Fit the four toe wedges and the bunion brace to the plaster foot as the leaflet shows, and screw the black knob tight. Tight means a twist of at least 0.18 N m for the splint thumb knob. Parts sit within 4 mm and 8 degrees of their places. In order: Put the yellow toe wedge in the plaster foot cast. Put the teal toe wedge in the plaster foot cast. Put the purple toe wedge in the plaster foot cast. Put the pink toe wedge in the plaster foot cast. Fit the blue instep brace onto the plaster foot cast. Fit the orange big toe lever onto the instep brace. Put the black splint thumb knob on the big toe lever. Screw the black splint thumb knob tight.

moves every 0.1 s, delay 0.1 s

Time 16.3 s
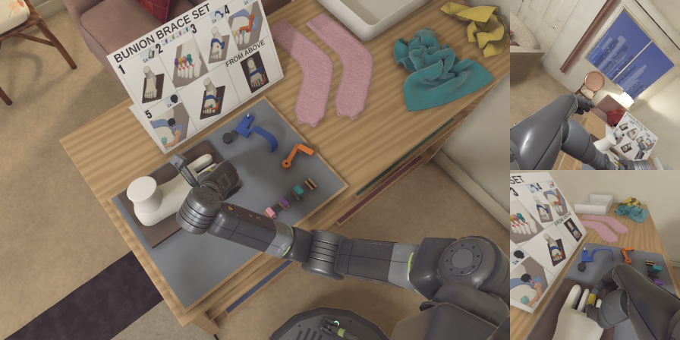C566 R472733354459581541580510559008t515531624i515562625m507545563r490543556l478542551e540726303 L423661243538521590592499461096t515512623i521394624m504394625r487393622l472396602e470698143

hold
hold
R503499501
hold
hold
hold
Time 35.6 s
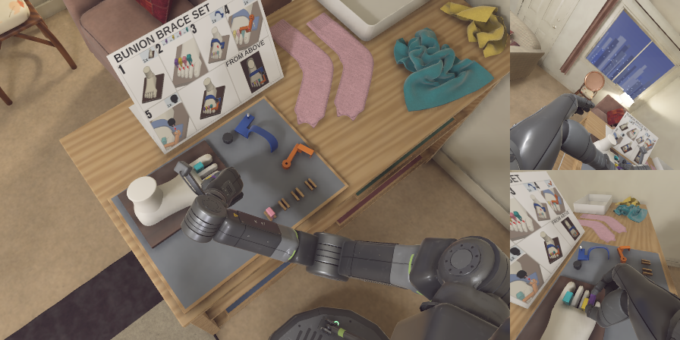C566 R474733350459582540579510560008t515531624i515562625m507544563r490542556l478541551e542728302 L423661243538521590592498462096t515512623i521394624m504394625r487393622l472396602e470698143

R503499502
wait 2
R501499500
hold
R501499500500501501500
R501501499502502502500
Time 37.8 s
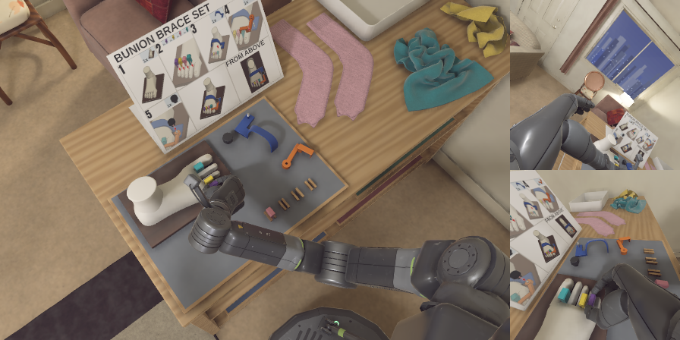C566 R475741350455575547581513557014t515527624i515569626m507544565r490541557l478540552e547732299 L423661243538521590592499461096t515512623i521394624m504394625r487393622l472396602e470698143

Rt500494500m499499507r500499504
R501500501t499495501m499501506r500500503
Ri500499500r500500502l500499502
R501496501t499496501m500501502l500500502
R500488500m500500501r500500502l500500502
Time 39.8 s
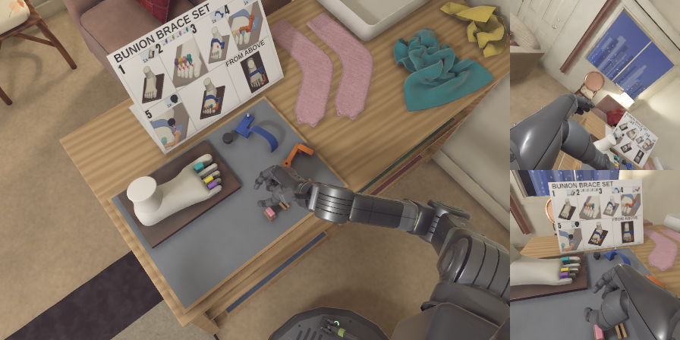C566 R506735341442580483472501596017t515525625i516569626m506543574r491540566l478539559e614727324 L424661243538521590592499461096t515512623i521394624m504394625r487393622l472396602e470698143

R523501494501472498500
R520500495501475498500
R515500497501481499500
R509500498501488500500
R504500499500494500500
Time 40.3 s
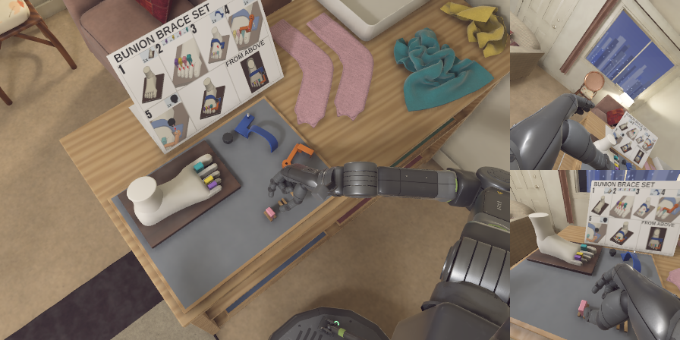C566 R515736338454582465439499579017t515525625i516569626m506543574r491540566l478539559e630709333 L424660243538521590592499461096t515512623i521394624m504394625r487393622l472396602e470698143

hold
hold
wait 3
R499500500
R499501500
hold
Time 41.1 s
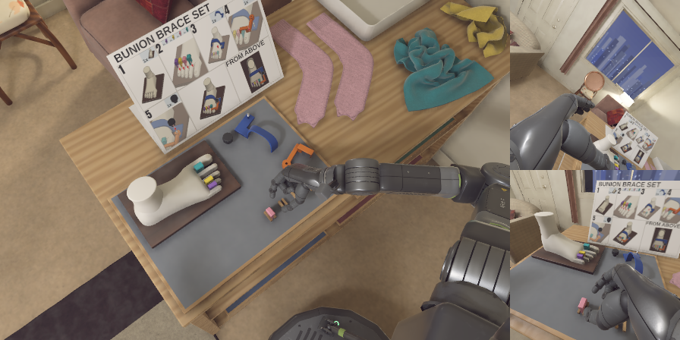C566 R515736338455582464438500578017t515525625i516569626m506543574r491540566l478539559e631708333 L424660243538521590592499462096t515512623i521394624m504394625r487393622l472396602e470698143

hold
hold
R498504498
R495509495500501499500
R492513493
R491514493
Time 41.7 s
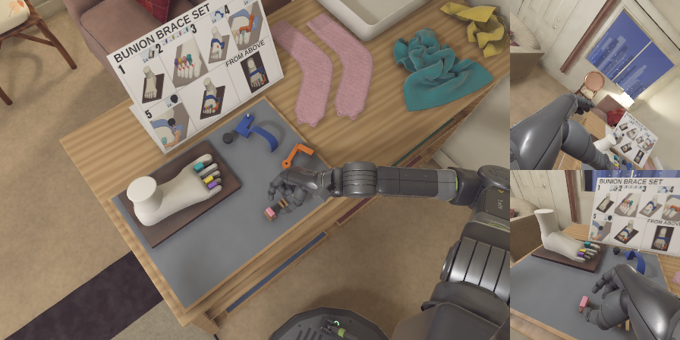C566 R514739336455582465438500579017t515525625i516569626m506543574r491540566l478539559e629711332 L424660243538521590592499462096t515512623i521394624m504394625r487393622l472396602e470698143

R492513494
R494510495t500504500i500496500
R496506497t500506500i500493500
R498503499
R499502500t500505500i500493500
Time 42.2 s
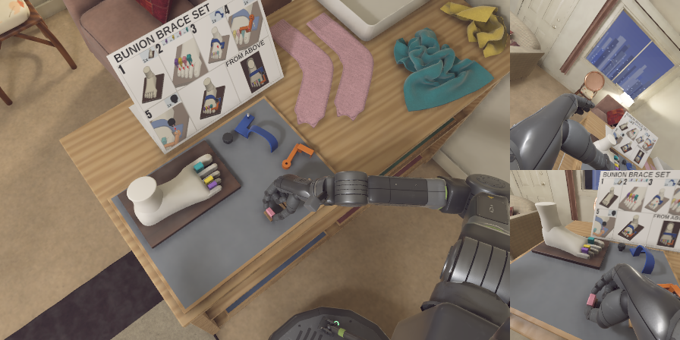C566 R511744334455582465438500579010t515529625i516564626m506543574r491540566l478539559e626715330 L424661243538521590592499462096t515512623i521394624m504394625r487393622l472396602e470698143

Rt500502499i500496499
Rt500508498i501490497m500500499r500500499l501500499
Rt501513496i502486495m500500497r500500497l501500497
Rt501516495i502485495
Rt501517495m500500497r500500497
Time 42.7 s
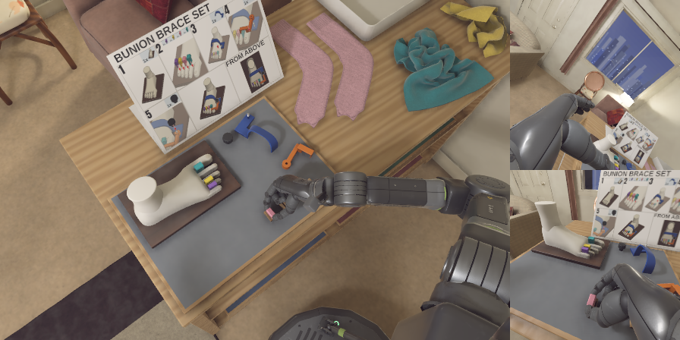C566 R511744334455582465438500579008t515530624i515561626m506544572r491540564l479539557e626716330 L424661243538521590592499462096t515512623i521394624m504394625r487393622l472396602e470698143

Ri502485495m500500497r500500497l500500498
R500494500t501515496m500500497l500500498
R500485500m500500497r499500497l500501498
R497477502500503500500m500500497r499500497l501501498
R492473504499509500500
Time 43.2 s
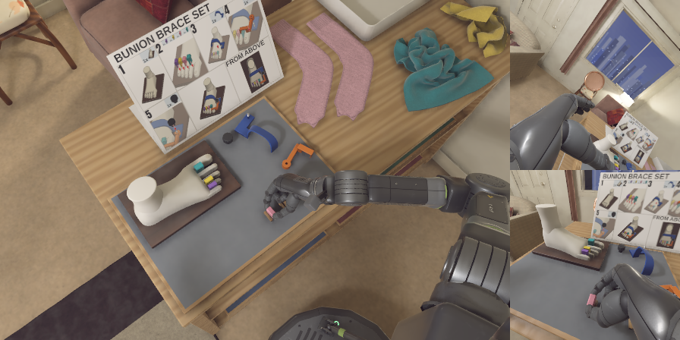C566 R510740334455582465439500579008t515530624i515561626m506544568r490540560l479540554e625715331 L424660243538521590592499461096t515512623i521394624m504394625r487393622l472396602e470698143

R485477508499517500500t502516495m500500497r500501497l500501498
R479484511498525500500
R475492513498530500500m500500497l500501498
R472495514498532501500
R471496514498532500500m500501498r500501499l500501499e436527484
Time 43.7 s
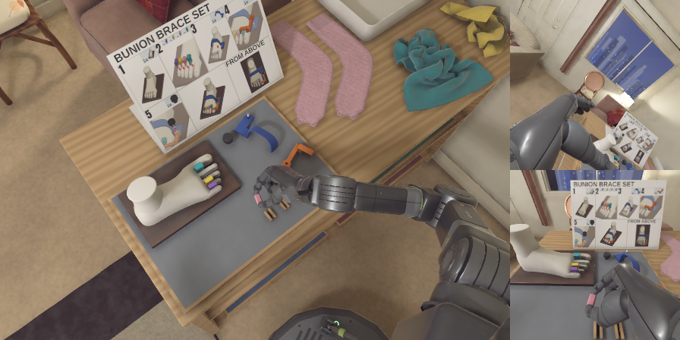C566 R500733340444581483475503597008t515530624i515562626m506544564r490541557l478541551e605728326 L424661243538521590592499462096t515512623i521394624m504394625r487393622l472396602e470698143

R471496514498532500500e434519485
R472495515498533500500e432513485
R472496514499532500500t501515496r500502499e433507484
R471495514499532500500e434500484
R471495515498533500500e435494484
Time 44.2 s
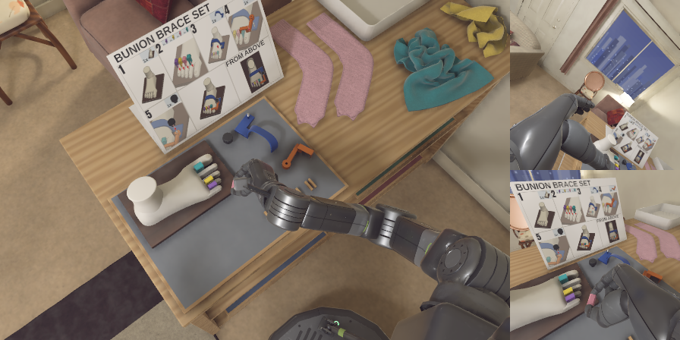C566 R486731348442581511527506596008t515530624i515562626m506545563r490543556l478542551e574734319 L423661243538521590592498462096t515512623i521394624m504394625r487393622l472396602e470698143

R471495515498533500500e436488485
R471496515498533500500e438483486
R472496514498531500500
R474496513498529501500
R481500510499522501500
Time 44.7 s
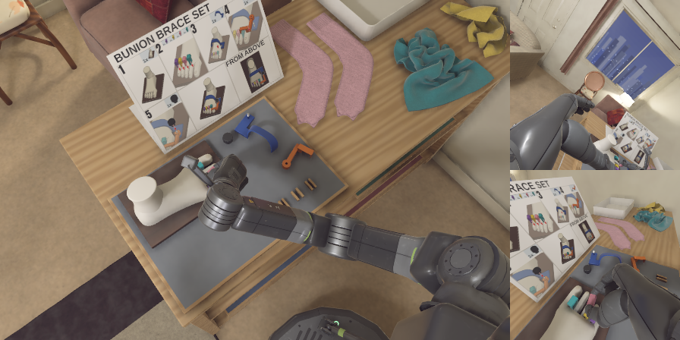C566 R473730356455582536572510569009t515530624i515562626m506545563r490543555l478542551e545726312 L423661243538521590592498462096t515512623i521394624m504394625r487393622l472396602e470698143

R488507507500514500500
R496511504500506500500
hold
hold
hold
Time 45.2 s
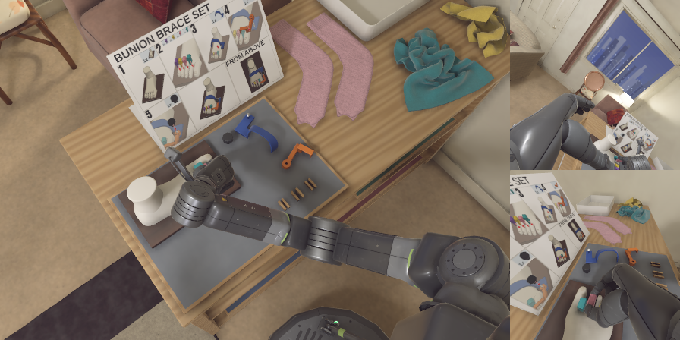C566 R469732358459581541580510559009t515530624i515562626m506545563r490543555l478542551e539723310 L423661243538521590592499461096t515512623i521394624m504394625r487393622l472396602e470698143

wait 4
R502499501
hold
hold
hold
R501502499502500502500
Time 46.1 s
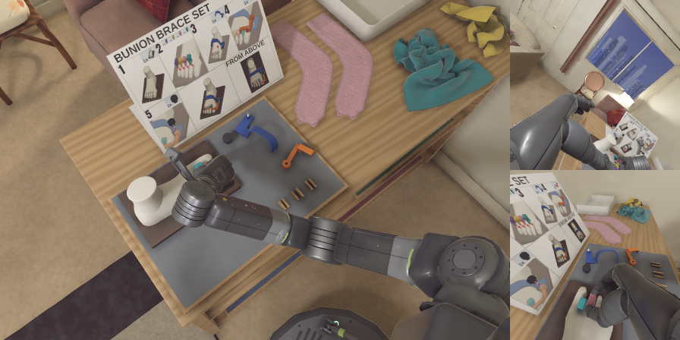C566 R469732358459582541580510559009t515530624i515562626m506545563r490543555l478542551e539723310 L423661243538521590592498461096t515512623i521394624m504394625r487393622l472396602e470698143

R502506499503500504500
R502509499505499506500
R501509500505499506500
R501511500
R501511500501500502500
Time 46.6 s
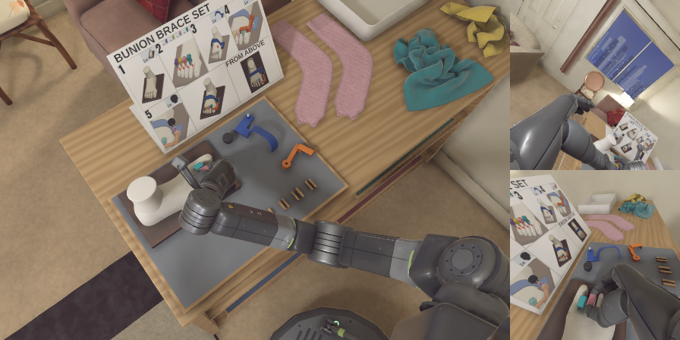C566 R469736358453576546579512561009t515530624i515562626m506545563r490543555l478542551e543727308 L423661243538521590592498461096t515512623i521394624m504394625r487393622l472396602e470698143

R501512500
R501511500t501512497i502489497
R501508501t500504499i500496499
Rt500499500i500501500
R501502500500500500500t500498500
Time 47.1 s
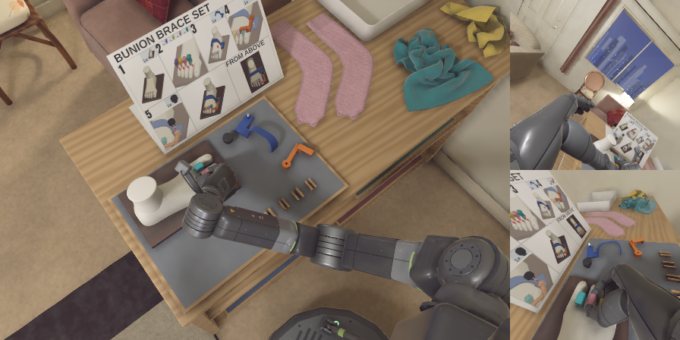C566 R469741358453575546579512561009t516530624i515564626m506545563r490543555l478542551e545728307 L423661243538521590592499461096t515512623i521394624m504394625r487393622l472396602e470698143

Rt499497500i500501499
Rt499496500i500501499
Rt499492500i500505499m500500502r500499501l500499501
Ri500505500m500500504r500499502l500500503
Rt498491501m500499504r500498506l500499504
